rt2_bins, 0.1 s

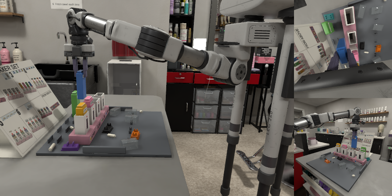R 835 -64 223, 0 0 -100, -100 4 0, 25. Base. Camera 589 871 379, -3 -96 -26, -100 3 2

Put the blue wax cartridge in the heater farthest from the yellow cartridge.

0 119 112 128 128 129 127 221 128 128 128
